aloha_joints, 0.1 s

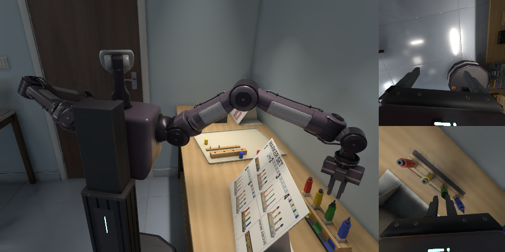R joints 13 132 -103 61 -11 70 -77, -35 -801 170, -1 0 -100, -53 -85 1, 18. L joints -35 116 18 114 -64 12 128, 404 380 3, 0 0 -100, 0 -100 0, 110. Torso joints 580. Base. Camera -757 -399 706, 90 14 -41, 17 -99 2
[-0.605, 2.026, 0.319, 1.982, -1.118, 0.211, 2.238, 1.00, 0.228, 2.310, -1.789, 1.062, -0.197, 1.216, -1.348, 0.16, 0.580, 0.000, 0.000, 0.000]

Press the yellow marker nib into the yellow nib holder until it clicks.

[-0.607, 2.027, 0.320, 1.981, -1.117, 0.211, 2.239, 1.00, 0.156, 2.359, -1.680, 1.150, -0.219, 1.197, -1.298, 0.19, 0.580, 0.000, 0.000, 0.000]
